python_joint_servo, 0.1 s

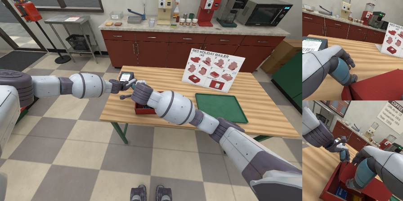R joints 53 22 -63 118 1 -94 64, 617 65 168, 22 0 -97, 97 2 22, 57, tips 22 18 153, 30 96 155, 6 96 154. L joints 89 41 -115 83 -1 0 142, 769 80 54, -5 -71 -70, -100 7 1, 29, tips 21 -34 153, 30 -83 155, 6 -84 155. Torso joints 543. Base. Head 0 52. Camera 137 0 714, 62 0 -79, 0 -100 0
right.servo_j([0.919, 0.380, -1.094, 2.061, 0.020, -1.633, 1.120])
right.gripper.move(0.057)
right.move_thumb(0.022, 0.018, 0.153)
right.move_index(0.030, 0.096, 0.155)
right.move_middle(0.006, 0.096, 0.154)
left.servo_j([1.552, 0.712, -2.003, 1.449, -0.012, 0.005, 2.485])
left.gripper.move(0.029)
left.move_thumb(0.021, -0.034, 0.153)
left.move_index(0.030, -0.083, 0.155)
left.move_middle(0.006, -0.084, 0.155)
torso.move(0.543)
base.move(0.000, 0.000, 0.000)
head.move(0.001, 0.908)

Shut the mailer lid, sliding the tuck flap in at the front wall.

right.servo_j([0.879, 0.404, -1.144, 2.070, -0.118, -1.567, 1.165])
right.gripper.move(0.044)
right.move_thumb(0.022, 0.022, 0.154)
left.servo_j([1.548, 0.712, -1.997, 1.450, -0.014, 0.001, 2.482])
left.gripper.move(0.031)
left.move_thumb(0.021, -0.033, 0.153)
